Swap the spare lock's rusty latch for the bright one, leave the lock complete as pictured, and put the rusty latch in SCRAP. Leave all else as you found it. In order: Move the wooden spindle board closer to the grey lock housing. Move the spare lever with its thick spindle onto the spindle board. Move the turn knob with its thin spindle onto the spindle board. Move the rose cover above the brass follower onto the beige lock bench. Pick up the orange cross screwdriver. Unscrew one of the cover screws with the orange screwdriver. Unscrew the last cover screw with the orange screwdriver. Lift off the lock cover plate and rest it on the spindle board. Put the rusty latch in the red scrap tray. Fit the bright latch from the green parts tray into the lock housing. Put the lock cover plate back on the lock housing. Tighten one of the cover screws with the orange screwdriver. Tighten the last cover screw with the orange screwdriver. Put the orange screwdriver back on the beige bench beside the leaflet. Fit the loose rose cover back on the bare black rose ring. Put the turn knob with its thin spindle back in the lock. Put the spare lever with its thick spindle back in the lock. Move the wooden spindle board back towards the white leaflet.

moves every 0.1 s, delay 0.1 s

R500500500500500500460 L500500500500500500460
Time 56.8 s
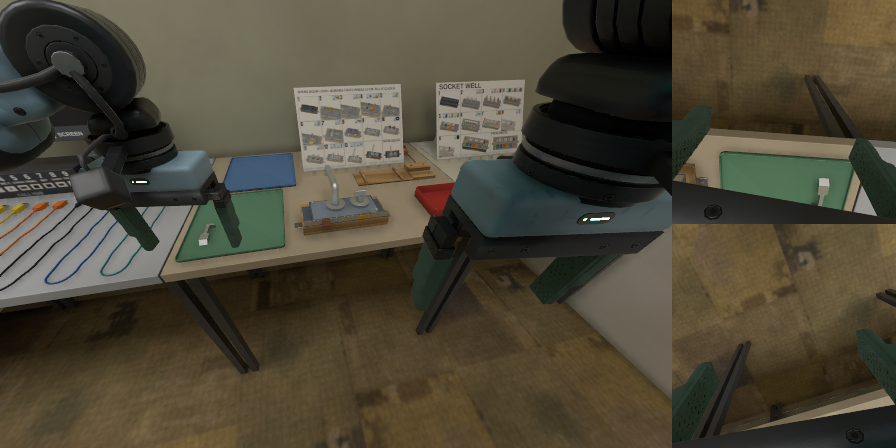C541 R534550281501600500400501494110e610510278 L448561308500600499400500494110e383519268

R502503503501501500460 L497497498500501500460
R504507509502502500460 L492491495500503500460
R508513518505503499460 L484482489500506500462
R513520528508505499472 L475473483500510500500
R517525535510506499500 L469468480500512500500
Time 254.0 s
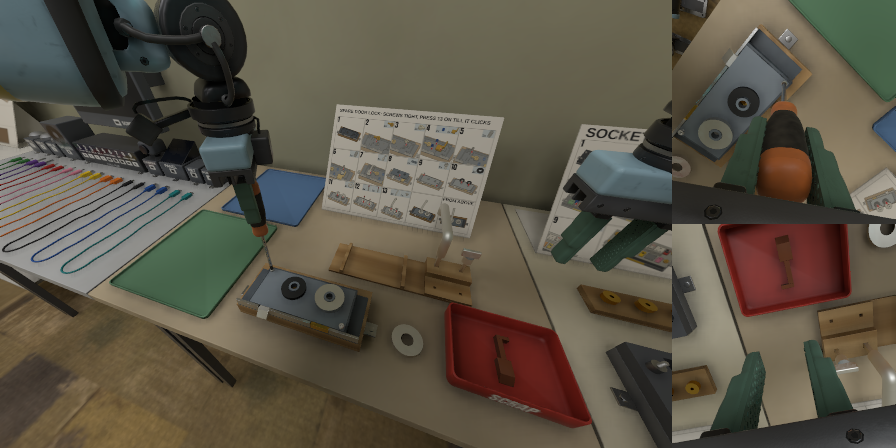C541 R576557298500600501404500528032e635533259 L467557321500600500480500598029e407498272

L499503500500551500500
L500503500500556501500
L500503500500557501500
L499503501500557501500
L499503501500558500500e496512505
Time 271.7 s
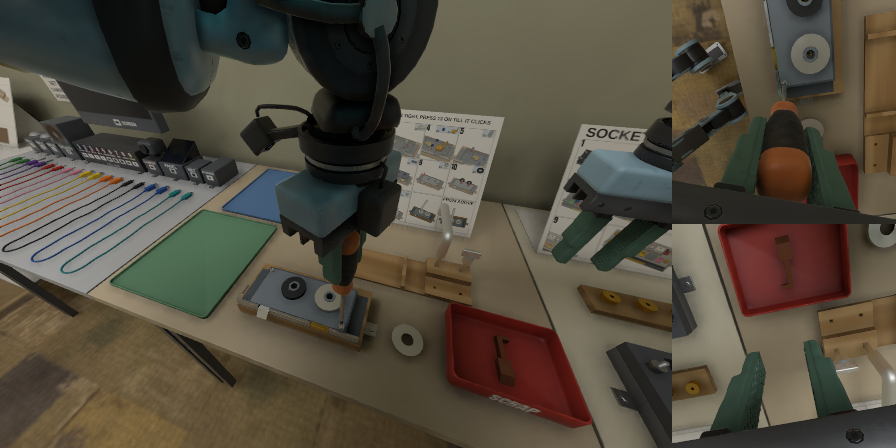C541 R576557298500600501404500528032e635533259 L501555292500600500555500584029e429486269

L500503500499467500500e499504504
L500505500500488500500
L500504500e497508507
L500504500500504500500e496510509
L499503500500524500500
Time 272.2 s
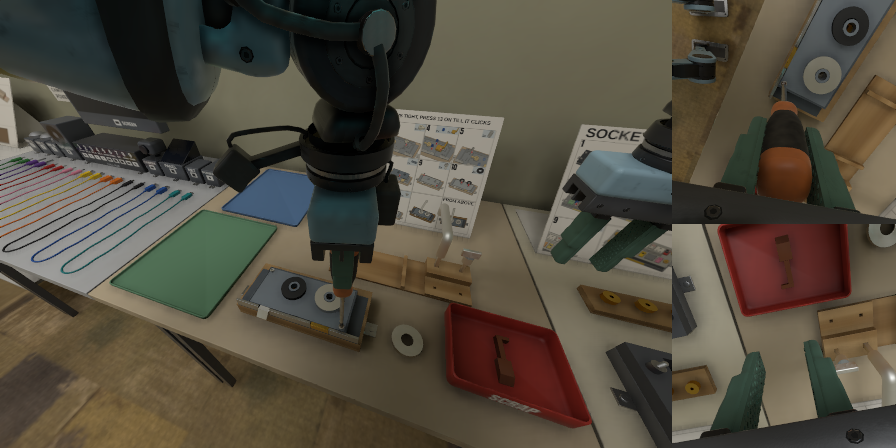C541 R576557298500600501404500528032e635533259 L501557292500600500506500600029e429488270

L499502500500545500500
L500502500500556501500
L499502500500558501500
L499502500500558500500
L499502501500558500500
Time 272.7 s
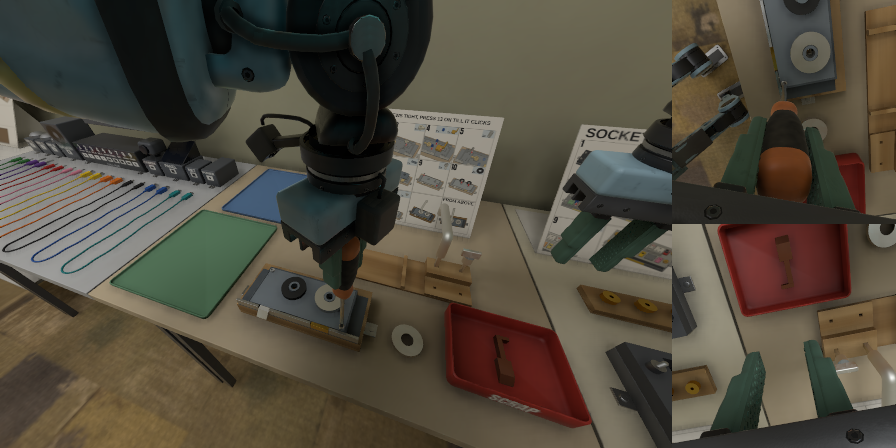C541 R576557298500600501404500528032e635533259 L501557292500600500574500567029e426496277

L499502501500557501500
L499502500500557501500e499517510
L499503500500558501500
L499503500500558500500
L499503501500558500500
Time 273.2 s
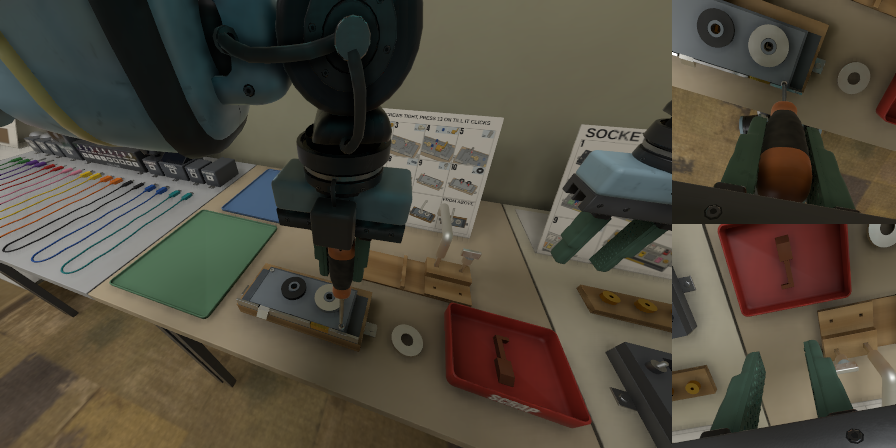C541 R576557298500600501404500528032e635533259 L501557292500600500595500467029e424506283

L499503501500558501500e501517508
L500503501500558501500
L500503500501558501500
L500503500501558500500
L500503501500558500500e501513505
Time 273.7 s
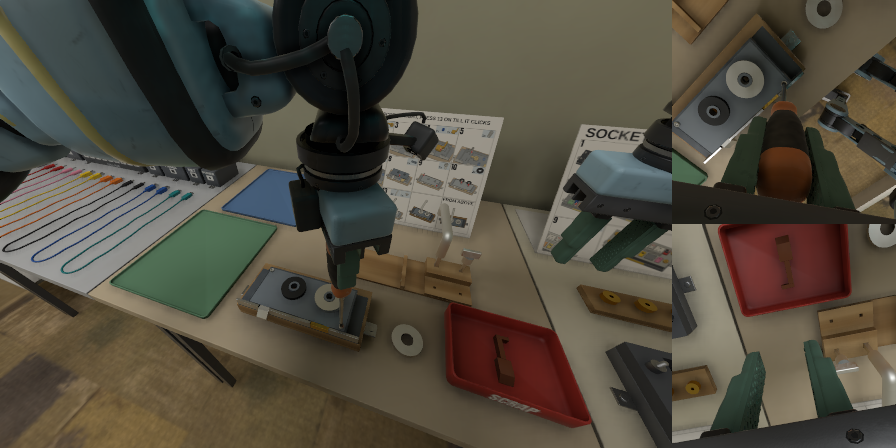C541 R576557298500600501404500528032e635533259 L501557293500600500517500401029e425515288

L500503501500558501500
L500503500500558501500
L500503500500558501500
L500503500500558500500
L500503500500558500500
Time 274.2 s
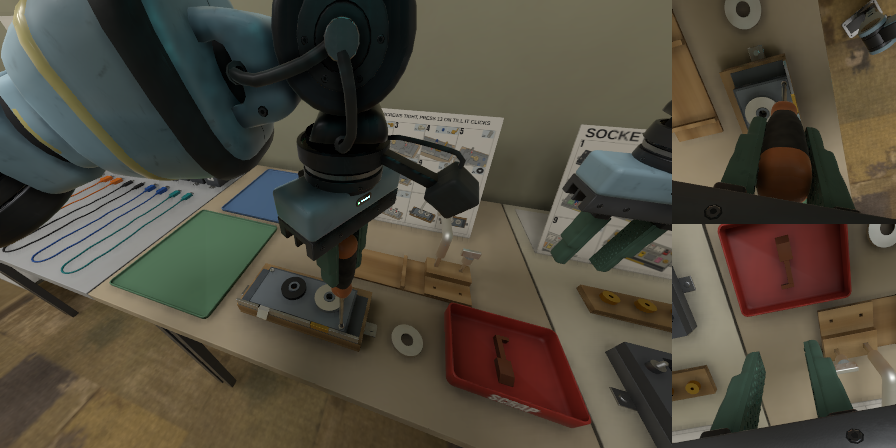C541 R576557298500600501404500528032e635533259 L501557293500600500421500438029e427523290

L501503500500554501500
L501503500500534501500
L500503500500513500500
hold
hold
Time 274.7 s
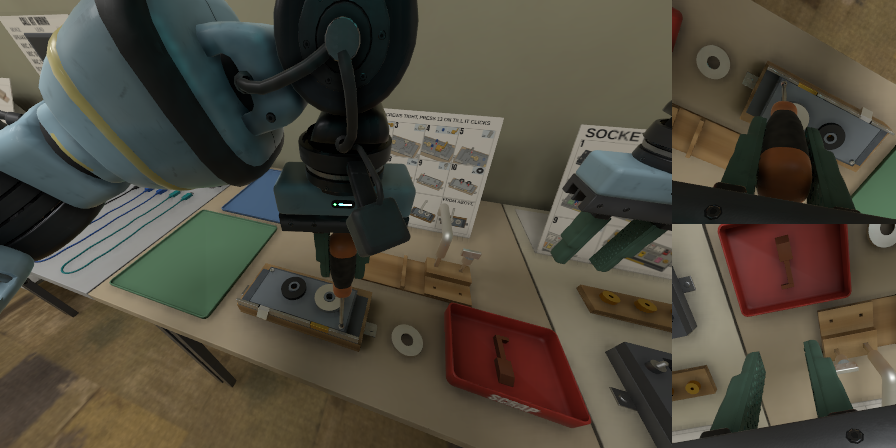C541 R576557298500600501404500528032e635533259 L501557293500600500400500506029e428528292

L500498500e499492498
L500495500499497500500e499488497
L500494500499477500500e497486496
L499497500500455500500e496487496
L499499500500445500500
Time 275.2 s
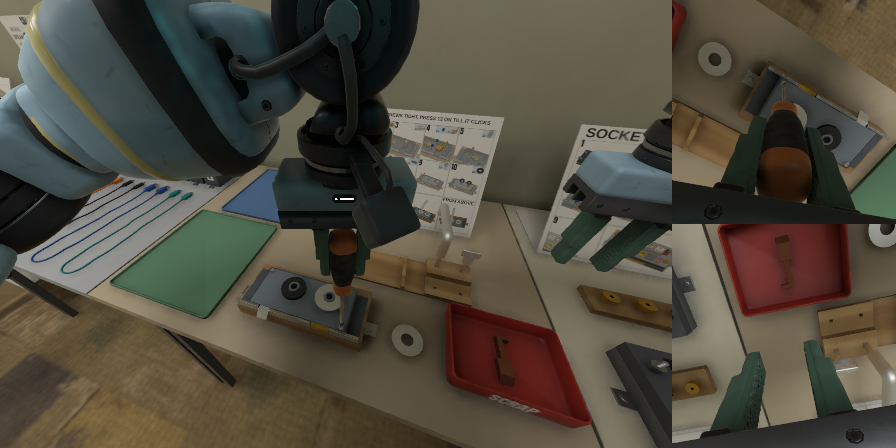C541 R576557298500600501404500528032e635533259 L501555293500600499400500492029e428524291

L500500500500443500500e496486495
L500500500500443500500
L500499500499443499500
L499499500499443499500e496484493
L499500499500444500500
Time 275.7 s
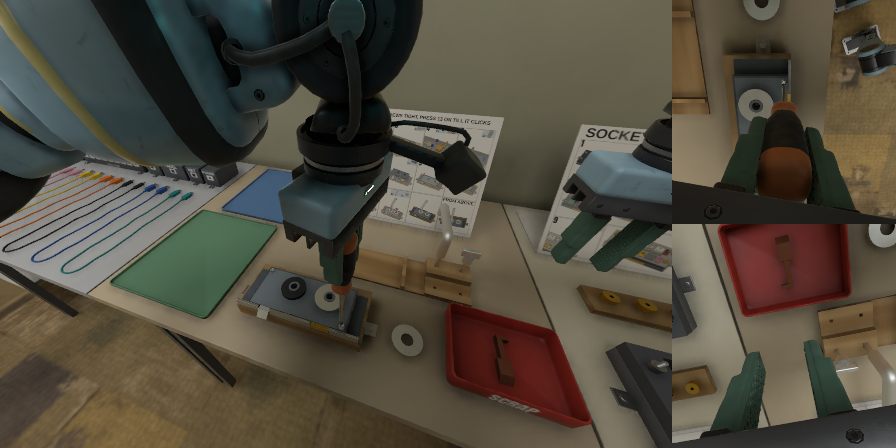C541 R576557298500600501404500528032e635533259 L501555293500600500458500409029e426517288

L500499499500444500500
L501499499500443500500
L500500500500442500500e499482491
L500500500500443499500
L500499499500443499500
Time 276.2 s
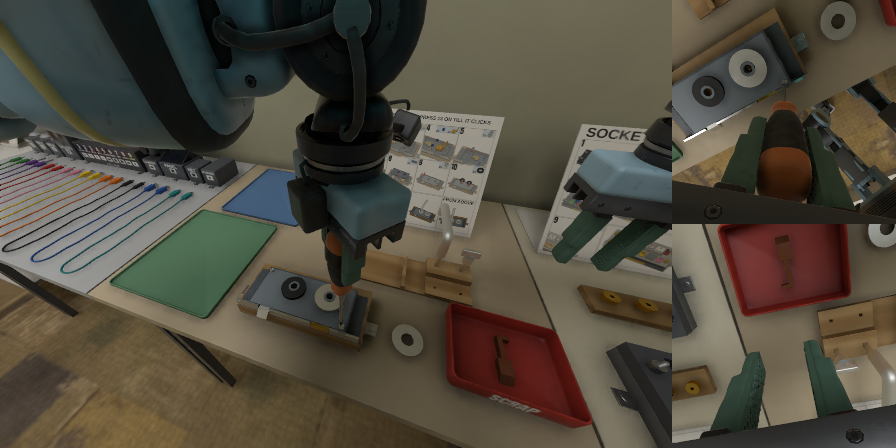C541 R576557298500600501404500528032e635533259 L501555292500600500559500420029e425507284

L501499500499443500500e502482490
L501500500499443500500
L501500500500444500500
L500500499500444500500e503481487
L500499500500443499500
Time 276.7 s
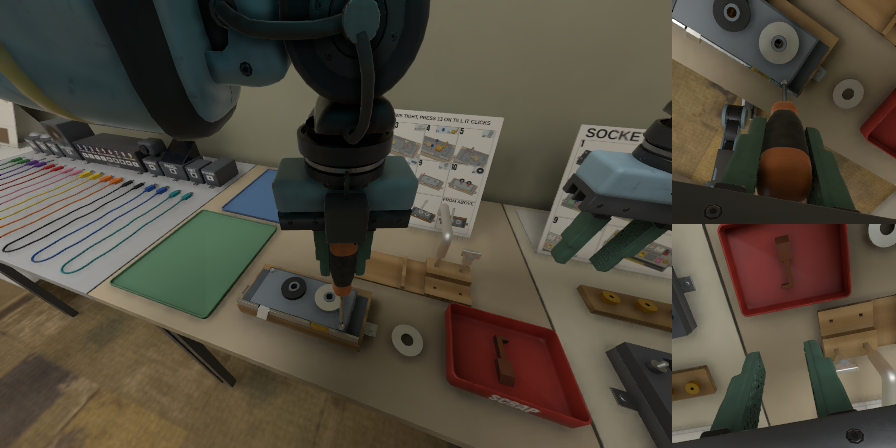C541 R576557298500600501404500528032e635533259 L501555292500600500599500513029e425498278

L501499500500443499500
L501499500499443500500e508480484
L500500501499443500500
L500500501500447499500
L500502500500467500500e502496496
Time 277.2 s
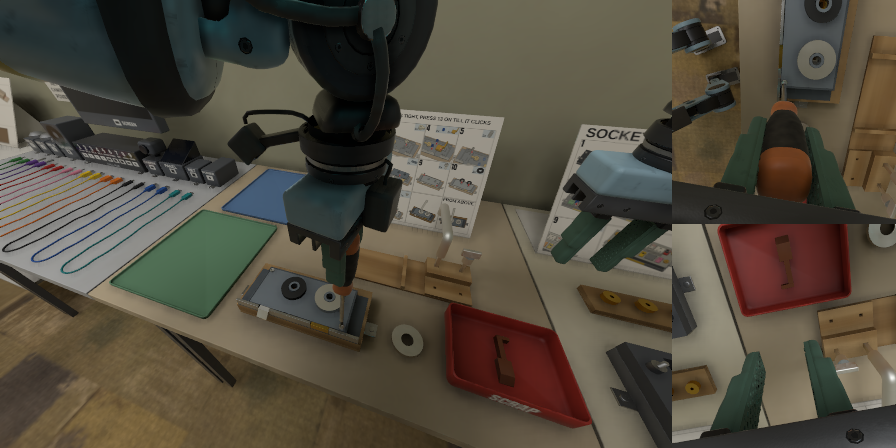C541 R576557298500600500404500528032e635533259 L501555293500600500536500593029e429488270

L500504500500488500500
L500505501e497508508
L500504500500504500500e496510509
L500503500500524500500
L500503500500546500500
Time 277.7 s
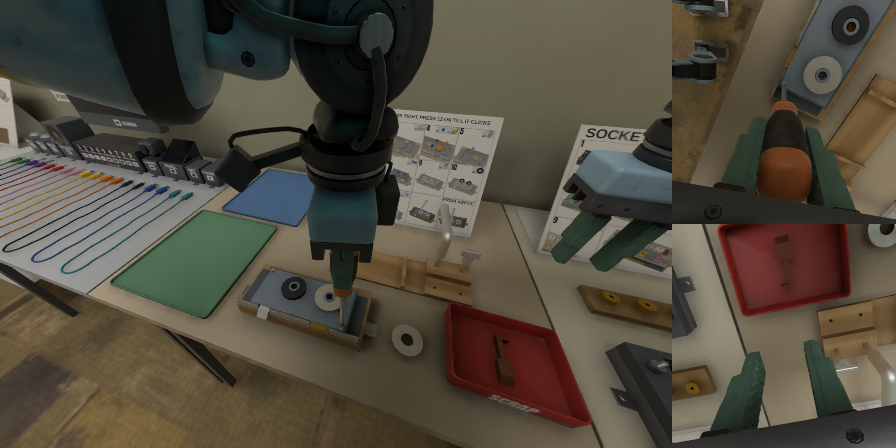C541 R576557298500600501404500528032e635533259 L501557293500600500508500600029e429489271

L499502500500555500500
L499502500500557500500
L499502500500558500500
L499502500500558500500
L499503500500558500500e497517511
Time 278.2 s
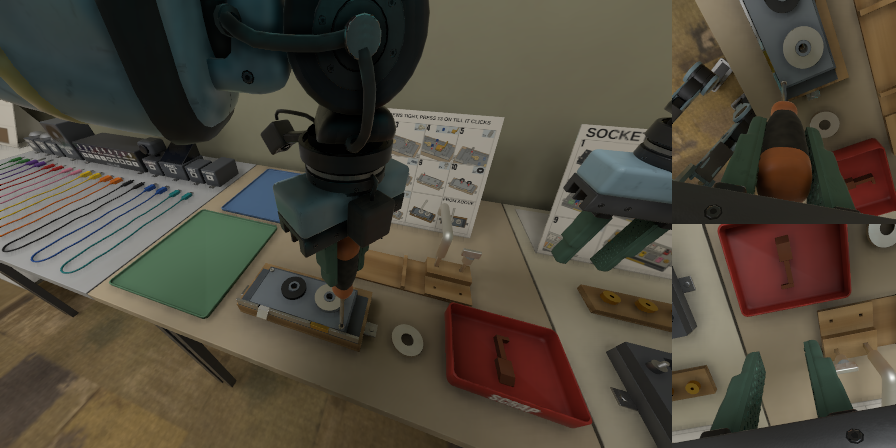C541 R576557298500600501404500528032e635533259 L501557292500600500587500550029e425499279

L499503500501558500500
L499503500501557500500
L500503500500557501500
L500503501500558501500
L499503501500558501500
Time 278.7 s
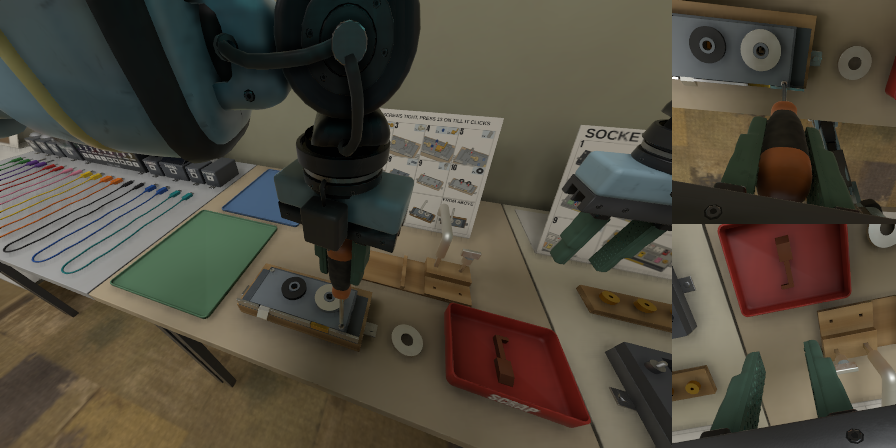C541 R576557298500600501404500528032e636533259 L501557293500600500586500448029e424508284

L499503501500558500500
L499503501500558500500e501515506
L500503501500558501500
L500503500500558501500
L500503500501558500500
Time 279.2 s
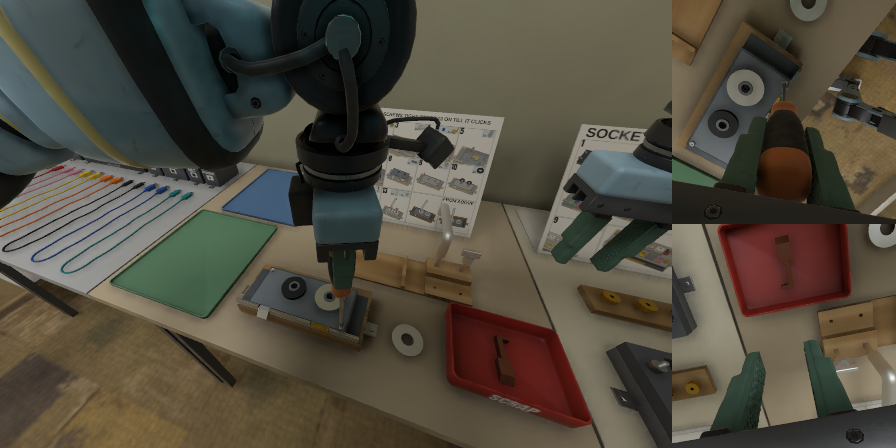C541 R576557298500600501404500528032e635533259 L501557293500600500495500400029e425516288

L500503501500558500500
L500503501500558501500
L500503500500558501500e504512504
L500503500500558500500
L500503500500554500500
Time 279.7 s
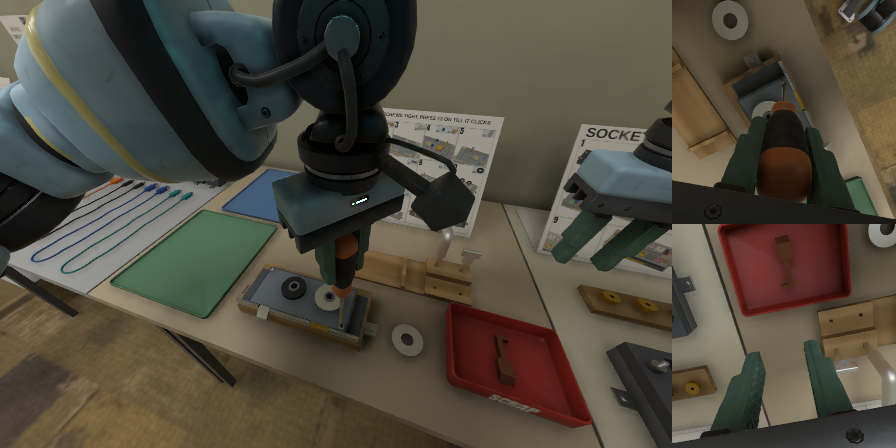C541 R576557298500600501404500528032e635533259 L501557293500600500410500457029e427524291

L500503500500534500500
L500503500500513501500
hold
hold
L500498500e498493498
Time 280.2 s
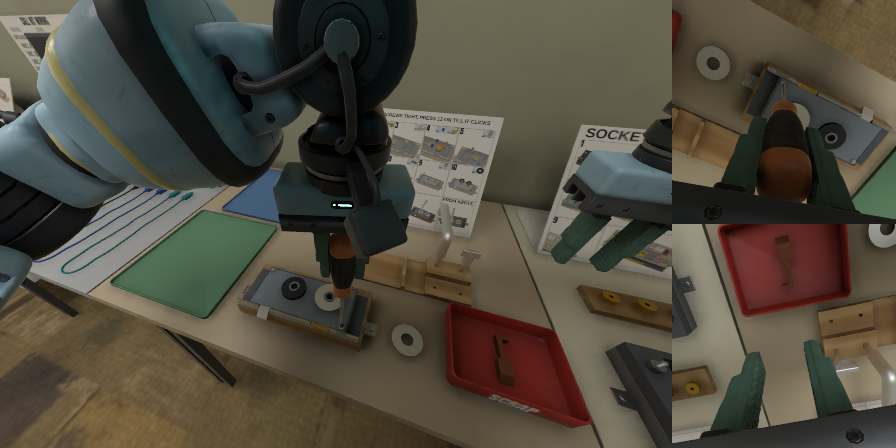C541 R576557298500600501404500528032e635533259 L501557293500600500400500507029e428527292

L500495501499496500500e497489497
L500494500499476500500e497486496
L499497500500455500500
L499499500500445500500
L499500500500444500500
